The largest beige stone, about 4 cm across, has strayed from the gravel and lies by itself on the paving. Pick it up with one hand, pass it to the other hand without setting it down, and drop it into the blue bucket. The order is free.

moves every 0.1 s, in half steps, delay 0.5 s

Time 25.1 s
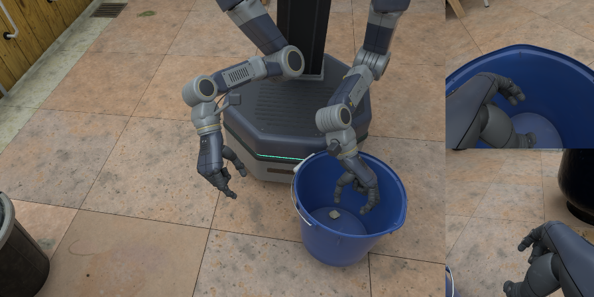C548 R494667368552583478460501408034t515513625i516581626m507544574r490540566l479539559e531645453 L567701369475590464411493545052t515487625i523420626m506420625r490460564l478460558e599659466

L510404525
L515404541
L520412556
L526422571e506488549
L530434583
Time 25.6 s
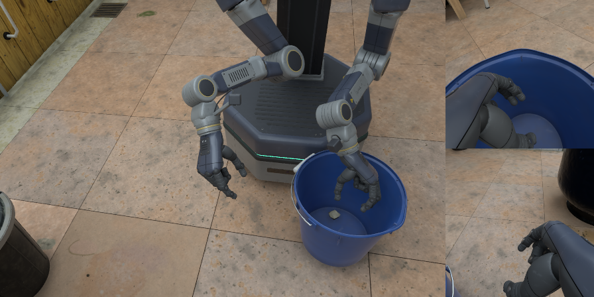C548 R494667368552583478460501408034t515513625i516581626m507544574r490540566l479539559e531645453 L567696370475590464411493545052t515487625i523420626m506420625r490460566l478461559e599659466

L534448590
L535462597
L534472590
L527480573
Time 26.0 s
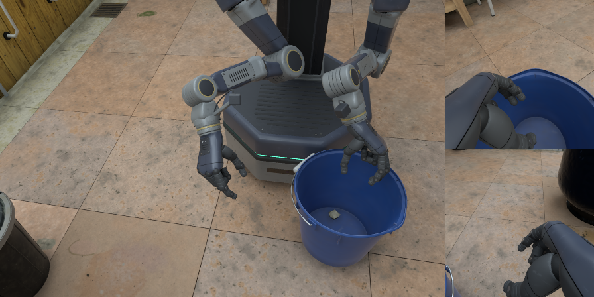C548 R494667368552582478460501408034t515513625i516581626m507544574r490540566l479539559e531645453 L570676378475590464411493545052t515487625i523420626m506420625r490460566l479461560e600658469

L519488549
L509496522
hold
hold
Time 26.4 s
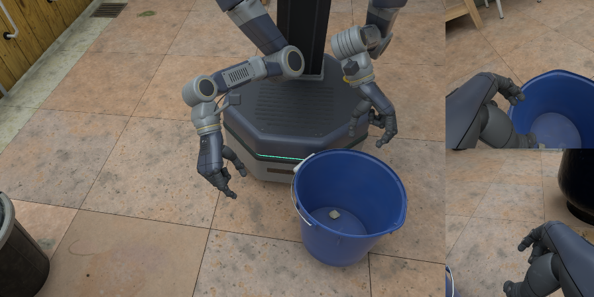C548 R494667368552582478460501408034t515513625i516581626m507544574r490540566l479539559e531645453 L578664398475590464411493545052t515487625i523420626m506420625r490460566l479461560e605651488

hold
hold
hold
L499502502
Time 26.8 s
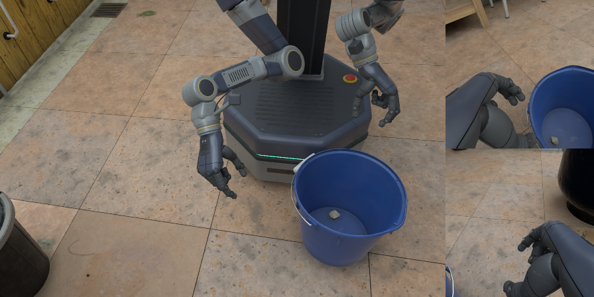C548 R494667368552582478460501408034t515513625i516581626m507544574r490540566l479539559e531645453 L582661409474590464411493545052t515487625i523420626m506420625r490460566l479461560e614640500

hold
L499500502
hold
hold
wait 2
